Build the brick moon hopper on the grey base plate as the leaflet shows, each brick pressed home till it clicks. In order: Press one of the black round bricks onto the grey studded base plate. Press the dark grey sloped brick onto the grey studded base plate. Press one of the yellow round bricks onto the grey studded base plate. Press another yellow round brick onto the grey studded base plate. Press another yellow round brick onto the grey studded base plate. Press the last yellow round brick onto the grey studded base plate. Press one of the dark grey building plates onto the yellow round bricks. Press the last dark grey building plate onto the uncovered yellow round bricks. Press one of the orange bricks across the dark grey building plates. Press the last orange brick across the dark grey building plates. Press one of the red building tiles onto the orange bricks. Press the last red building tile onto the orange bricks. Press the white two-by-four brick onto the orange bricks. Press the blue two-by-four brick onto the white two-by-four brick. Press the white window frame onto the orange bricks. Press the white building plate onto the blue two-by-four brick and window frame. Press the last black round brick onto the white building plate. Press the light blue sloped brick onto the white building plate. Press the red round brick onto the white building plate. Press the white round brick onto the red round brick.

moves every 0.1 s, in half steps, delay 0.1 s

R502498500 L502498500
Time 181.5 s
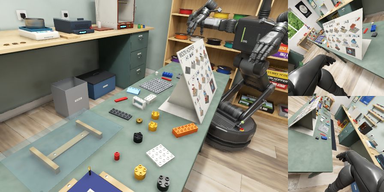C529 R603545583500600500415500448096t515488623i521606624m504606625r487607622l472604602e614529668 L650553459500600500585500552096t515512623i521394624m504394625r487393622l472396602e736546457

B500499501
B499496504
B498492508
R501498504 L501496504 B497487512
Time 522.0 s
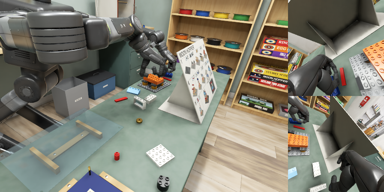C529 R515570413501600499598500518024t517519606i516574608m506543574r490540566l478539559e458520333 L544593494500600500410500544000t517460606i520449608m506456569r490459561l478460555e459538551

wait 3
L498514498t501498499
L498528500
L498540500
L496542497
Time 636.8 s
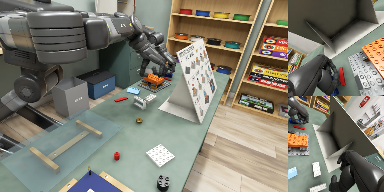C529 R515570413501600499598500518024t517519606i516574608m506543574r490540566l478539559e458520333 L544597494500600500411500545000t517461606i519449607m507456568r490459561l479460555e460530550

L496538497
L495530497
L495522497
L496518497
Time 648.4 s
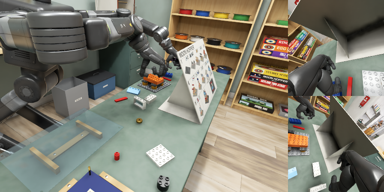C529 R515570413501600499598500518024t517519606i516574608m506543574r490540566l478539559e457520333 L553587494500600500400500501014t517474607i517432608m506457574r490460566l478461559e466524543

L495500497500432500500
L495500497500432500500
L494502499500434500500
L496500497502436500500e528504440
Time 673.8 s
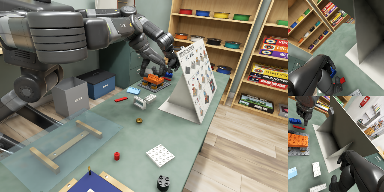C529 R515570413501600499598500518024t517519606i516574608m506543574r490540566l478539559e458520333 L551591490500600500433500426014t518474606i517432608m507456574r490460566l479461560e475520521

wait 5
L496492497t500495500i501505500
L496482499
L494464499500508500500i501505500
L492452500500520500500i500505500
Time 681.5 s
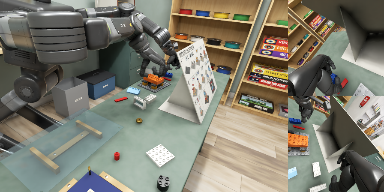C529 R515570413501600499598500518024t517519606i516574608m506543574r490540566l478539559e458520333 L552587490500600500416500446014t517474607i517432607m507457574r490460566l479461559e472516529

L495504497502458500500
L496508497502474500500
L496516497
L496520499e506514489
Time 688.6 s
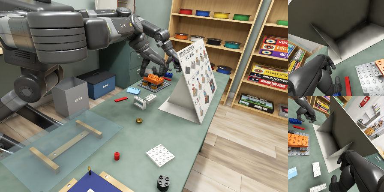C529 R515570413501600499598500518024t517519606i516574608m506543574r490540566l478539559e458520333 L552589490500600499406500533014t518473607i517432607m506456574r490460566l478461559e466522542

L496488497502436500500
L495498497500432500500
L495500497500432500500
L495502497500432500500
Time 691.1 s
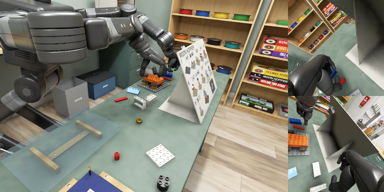C529 R515570413501600499598500518024t517519606i516574608m506543574r490540566l478539559e458520333 L551590490500600500433500426009t518470607i518436608m506456574r490460566l478461559e475517520

L489456502500536500500i500505500
L487470504500550500500t500498500i501505500e478484549
L485486505500562500500t500497500i501505500
L483494505500566500500t500497500i501505500
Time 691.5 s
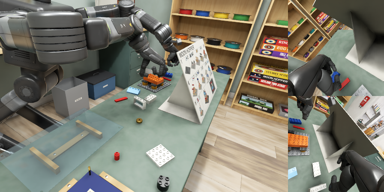C529 R515570413501600499598499518024t517519606i516574608m506543574r490540566l478539559e458520333 L550582491500600500418500443003t518467607i518441608m506456574r490460566l478461559e472512528

L483500505500568500500t500497500i500505500
L483500505500568500500t500497500i500505500
L483502505500568500500t500497500i500503500e472514548
L483500503500566500500t500497500
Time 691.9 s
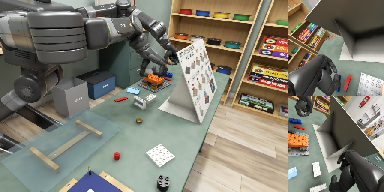C529 R515570413501600499598500518024t517519606i516574608m506543574r490540566l478539559e458520333 L547581492500600500401500487000t518464607i519447608m506456574r490460566l478461559e465513541

L485500503500564500500t500496500
L485504503498560500500t500495499
L487514504498548500500t500499499i500502499
L489528502500534498500t501498498i501503498m500500499r500499499l501500499
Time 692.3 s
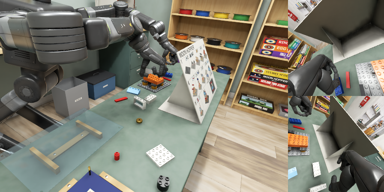C529 R515570413501600499598499518024t517519606i516574608m506543574r490540566l478539559e458520333 L545581493500600500405500531000t517460607i519448608m506456574r490460566l478461559e460515548

L492548498502518500500m500500497r500500497l501499498
L495560497500508500500t500498498m500500497l501500497
L495550497500502500500t500498499m500500497r500500497e512526490
L495532497m500500497l500500498
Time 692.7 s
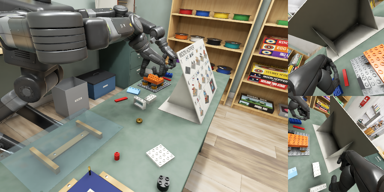C529 R515570413501600499598499518024t517519606i516574608m506543574r490540566l478539559e458520333 L544589494500600500411500546000t518460606i520449608m506456571r491460563l479461557e460521550

hold
L495506497r499499499l500499499
hold
hold
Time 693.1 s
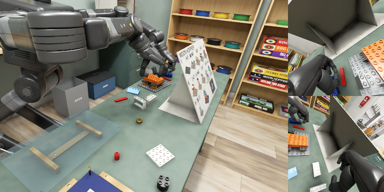C529 R515570413501600499598499518024t517519606i516574608m506543574r490540566l478539559e457520333 L544593494500600500411500546000t518460606i520449608m506456569r490459561l479460555e461522549

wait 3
L496514499
L498528500
L496540497
L496542497
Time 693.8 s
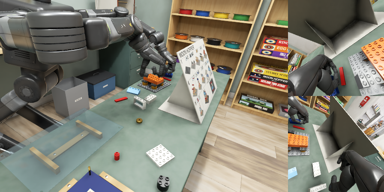C529 R515570413501600499598499518024t517519606i516574608m506543574r490540566l478539559e458520333 L544596494500600500411500546000t518460606i520449608m506456568r490459561l479460555e461523549

L495536497
L495530497
L495522495
L496518497
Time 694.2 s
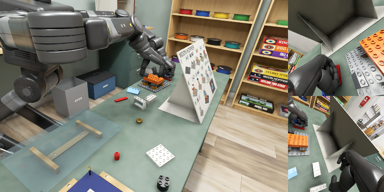C529 R515570413501600499598500518024t517519606i516574608m506543574r490540566l478539559e458520333 L544603494500600500411500546000t518460606i520449608m506456568r490459561l479460555e462527548

L501512494
L508510489t500497498i500503499m500500499r500499499l500500499
L523510484t500496498m500500498r500499498l500499498
L534510480m500500497r500499497
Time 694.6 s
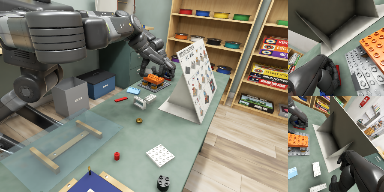C529 R515570413501600499598499518024t517519606i516574608m506543574r490540566l478539559e458520333 L545604493501600500411501546000t518461606i520450606m506456568r490459561l479460555e463528547

L528510481l500499498
L517510485m500499498e520516469
hold
L499506496t501496499
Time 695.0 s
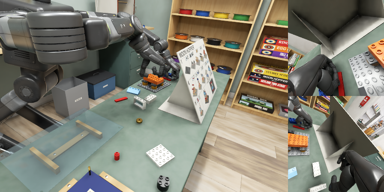C529 R515570413501600499598500518024t517519606i516574608m506543574r490540566l478539559e458520333 L552604490500600499411501546000t517461605i520450606m506456565r490458558l478459553e467530541

L495496497r500499499
L495484497
L495466497t501500500i500498500m500500502r500500501l501501501
L495456497t500507501i499489501r500502504l500500503
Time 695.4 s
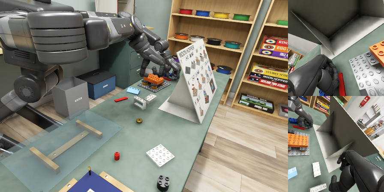C529 R515570413501600499598500518024t517519606i516574608m506543574r490540566l478539559e458520333 L552604490500600500411500546000t518461606i519450607m506455565r490457557l478459552e467529541

L495468497t500512502i498484501m500500505r500502507l500501504
Lt499511501i498486501m500501504r500500504l500501503
Lt500507500i499492500m500500506r500499503l500500503
Lt500503499m500501505r500500502l500500502
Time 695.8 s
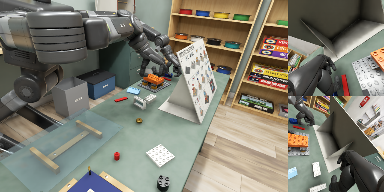C529 R515570413501600499598499518024t517519606i516574608m506543574r490540566l478539559e458520333 L552597490500600500411500546010t517471607i518435608m506456569r490459563l478460556e466526542

hold
L495496497
L495490497r500501501
L496474497500494500500l501501501
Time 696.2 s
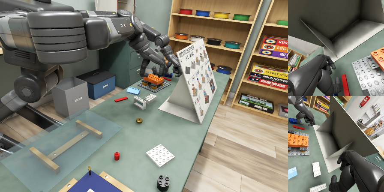C529 R515570413501600499598500518024t517519606i516574608m506543574r490540566l478539559e458520333 L552597490500600500411500546014t518474606i517432608m506457574r490459565l478460558e466526542

L496456497500486500500e501476494
L496450499500472500500
L495460497500456500500
L493478496502444500500
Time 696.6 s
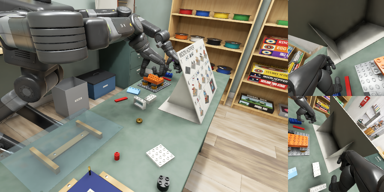C529 R515570413501600499598499518024t517519606i516574608m506543574r490540566l478539559e457520333 L552590490500600500407500537014t518474606i517432608m506457574r490460566l479461559e466520542

L495492497502436500500
L496498497500432500500
L495502497500432500500e523496458
L495500497500432500500
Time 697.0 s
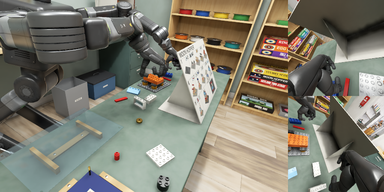C529 R515570413501600499598500518024t517519606i516574608m506543574r490540566l478539559e457520333 L552587490500600500400500496014t518474606i517432608m506457574r490460566l479461559e468515537

L495500497500432500500
L495500497500434500500e525506446
L495502497500436500500
L496500497502444500500
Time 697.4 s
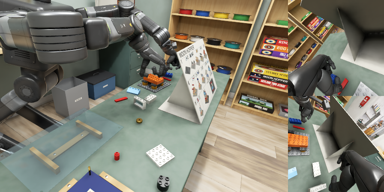C529 R515570413501600499598500518024t517519606i516574608m506543574r490540566l478539559e458520333 L551587490500600500413500451014t518474606i517432608m506457574r490460566l479461559e472513528

L496502497502458500500
L496508499500474500500
L496518499
L496522499
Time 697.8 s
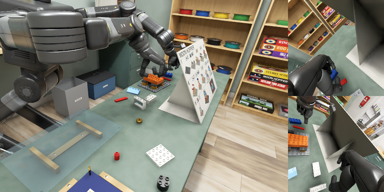C529 R515570413501600499598500518024t517519606i516574608m506543574r490540566l478539559e458520333 L551588490500600500432500427014t518474606i517432608m506457574r490460566l479461559e475515520

L496518497
L496510497
hold
hold
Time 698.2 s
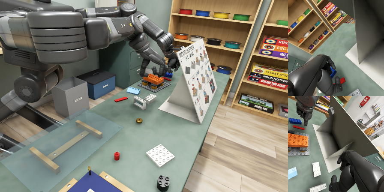C529 R515570413501600499598500518024t517519606i516574608m506543574r490540566l478539559e458520333 L551591490500600500433500426014t518474606i517432608m506457574r490460566l479461559e476517520

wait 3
L496494499t500495500i500505500
L496484499
L496464499500508500500i500505500e495484507
L492452500500520500500i501505500
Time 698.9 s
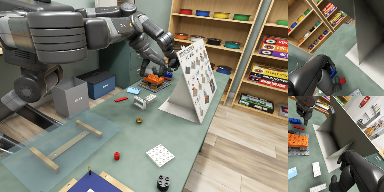C529 R515570413501600499598500518024t517519606i516574608m506543574r490540566l478539559e458520333 L551590490500600500433500426009t518470606i518436608m506457574r490460566l479461559e475516520

L489456502502536500500t500499500i501505500
L487470504500552500500t500498500i501505500
L485486503500562500500t500497500i500505500
L485494505500566500500t500497500i500505500e472504562
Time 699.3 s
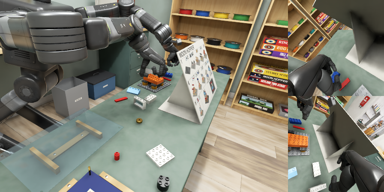C529 R515570413501600499598499518024t517519606i516574608m506543574r490540566l478539559e458520333 L550582491500600500418500443004t518468606i519441608m506457574r490460566l479461559e471510528

L483500505500568500500t500497500i500505500e472510558
L483500505500566500500t500497500i501505499e471514555
L483502505500568500500t500497500e474520550
L485500505498566500500t500497500
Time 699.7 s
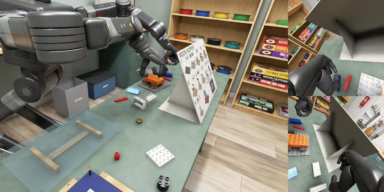C529 R515570413501600499598500518024t517519606i516574608m506543574r490540566l478539559e458520333 L547581492500600500401500486000t518464606i519447608m507457574r490460566l479461559e465510540

L485500505498566500500t500497500
L485504503500560500500t500496500
L487514502500548498500t500495500
L490528500500534500500t500499499i500502499
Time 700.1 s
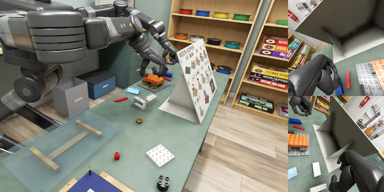C529 R515570413501600499598499518024t517519606i516574608m506543574r490540566l478539559e457520333 L545581493500600500405500531000t518461607i519449608m507457574r490460566l479461559e460514548

L490548500500518500500t500498498i500503499m500500498r500499498l500500499
L492558498m500500497r500500497l500500497e511534494
L495552497m500500497r500500497e512526490
L496532497m500500497r500500497l501499498
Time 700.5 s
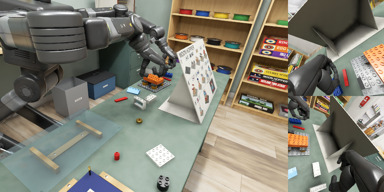C529 R515570413501600499598500518024t517519606i516574608m506543574r490540566l478539559e457520333 L544589494500600500411500545000t517461606i519449608m507457572r490460564l478461558e460519549

L496512497m500500497l501499498
L495504497r500499498
Ll500500499
hold
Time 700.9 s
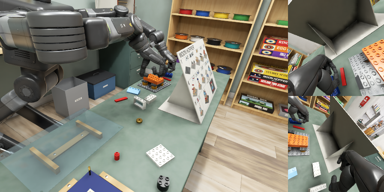C529 R515570413501600499598500518024t517519606i516574608m506543574r490540566l478539559e457520333 L544593494500600500411500545000t517461606i519449608m507456569r490459561l479460555e461521549

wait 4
L495514497
L495530497i500501499
L495542497
L496542497
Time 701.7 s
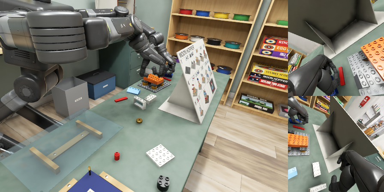C529 R515570413501600499598499518024t517519606i516574608m506543574r490540566l478539559e457520333 L544597494500600500411500545000t517461606i519449608m507456569r490459561l479460555e461522549

L496536497t500498499
L495528497
L495522497
L496518497t501499499
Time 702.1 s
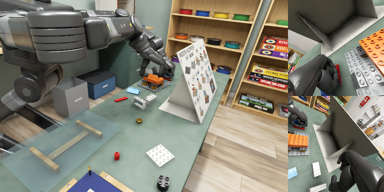C529 R515570413501600499598500518024t517519606i516574608m506543574r490540566l478539559e457520333 L544604494500600499411500545000t517460606i519449608m507456569r490459561l479460555e462526548

L501512494
L508512491t501497498i501502499m500500499r500499499
L523512484m500499498r500499498l500499499
L533510480t500496499m500500497l500499498e530520459
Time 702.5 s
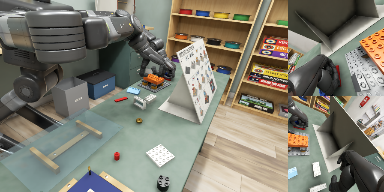C529 R515570413501600499598499518024t517519606i516574608m506543574r490540566l478539559e458520333 L546604493501600499411501545000t518461605i520450606m507456568r490459560l479460555e463527546

L528510481i500503500m500499498r499499498e526518462
L517510485m500500498
L505510493t501496499l500500499
L496508497r500500499
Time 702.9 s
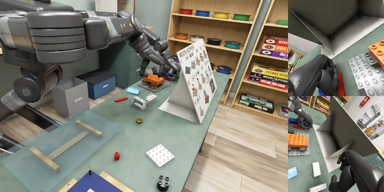C529 R515570413501600499598500518024t517519606i516574608m506543574r490540566l478539559e458520333 L552604490501600499411501545000t517461605i520450607m507456565r490458558l478459553e467528541

L495498497
L495484497i500502499
L495468497t501500500i500498500m500500502r500501502l501500501
L495456497t500507502i498489501m500500506r500501505l501501504
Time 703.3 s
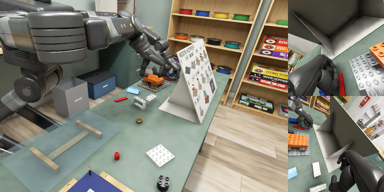C529 R515570413500600499598500518024t517519606i516574608m506543574r490540566l478539559e458520333 L552603490500600500411500545000t517461606i520450607m507456565r490458558l478459552e467528540

L494468499t500510499i498484500r500501504l501502506
Lt500511500i498486500m499500506r500503504
L495500497t500508500i499492500m499500505r500502503l500501504
Lt500504501r500501503l500500502
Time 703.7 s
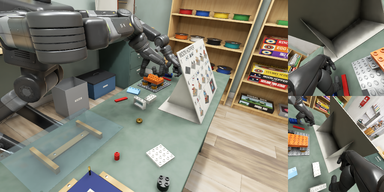C529 R515570413501600499598499518024t517519606i516574608m506543574r490540566l478539559e457520333 L552598490500600500411501545011t518471606i518434607m506456572r490460563l479461558e466525542

hold
L495496497r500499501
L495490497r500499501
L496474497500496500500
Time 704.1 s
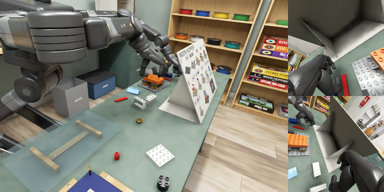C529 R515570413501600499598500518024t517519606i516574608m506543574r490540566l478539559e458520333 L552597490500600500411500545014t518474607i517432608m506456574r490460565l479461560e466525542

L496456497500486500500e501476494
L496450497500472500500
L495460497502456500500
L493478496502444500500
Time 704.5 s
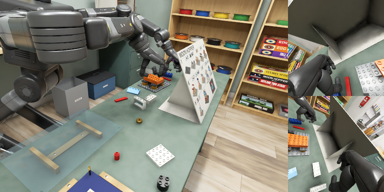C529 R515570413501600499598499518024t517519606i516574608m506543574r490540566l478539559e457520333 L552589490500600499406500533014t518474607i517432608m506456574r490460566l479461560e466519542

L495492497500436500500
L495500497500432500500
L495500497500432500500e523492456
L495500497500432500500
